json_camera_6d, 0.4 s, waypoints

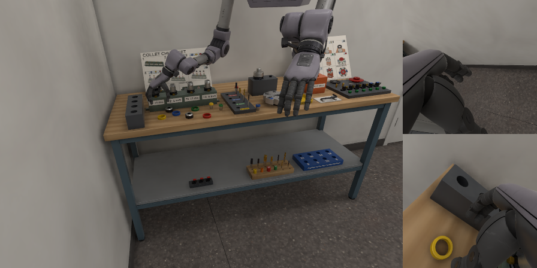R -213 -172 1209, 4 85 53, -98 13 -14, 65, tips 15 7 124, 24 86 126, 5 87 125, -11 40 66, -27 38 59. L 255 -89 681, 5 87 49, 57 -43 70, 96, tips 15 12 123, 26 -105 124, 5 -106 125, -16 -106 122, -40 -102 103. Base. Camera 1357, -5 -87 -49
{"right": {"position": [-0.213, -0.172, 1.209], "rotation": [0.185, 0.511, -0.840, -0.982, 0.128, -0.138], "gripper": 0.065, "thumb": [0.015, 0.007, 0.124], "index": [0.024, 0.086, 0.126], "middle": [0.005, 0.087, 0.125], "ring": [-0.011, 0.040, 0.066], "little": [-0.027, 0.038, 0.059]}, "left": {"position": [0.255, -0.089, 0.681], "rotation": [-0.822, -0.243, 0.514, 0.567, -0.431, 0.702], "gripper": 0.096, "thumb": [0.015, 0.012, 0.123], "index": [0.026, -0.105, 0.124], "middle": [0.005, -0.106, 0.125], "ring": [-0.016, -0.106, 0.122], "little": [-0.040, -0.102, 0.103]}, "base": [0.000, 0.000, 0.000]}

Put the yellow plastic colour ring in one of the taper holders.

{"right": {"position": [-0.209, -0.120, 1.234], "rotation": [0.185, 0.477, -0.859, -0.981, 0.137, -0.135], "gripper": 0.065, "thumb": [0.015, 0.008, 0.124], "index": [0.024, 0.087, 0.126], "middle": [0.005, 0.086, 0.125], "ring": [-0.011, 0.040, 0.066], "little": [-0.027, 0.038, 0.059]}, "left": {"position": [0.255, -0.089, 0.682], "rotation": [-0.822, -0.245, 0.514, 0.567, -0.432, 0.701], "gripper": 0.096, "thumb": [0.015, 0.012, 0.123], "index": [0.026, -0.105, 0.124], "middle": [0.005, -0.106, 0.125], "ring": [-0.016, -0.106, 0.122], "little": [-0.040, -0.102, 0.103]}, "base": [0.000, 0.000, 0.000]}
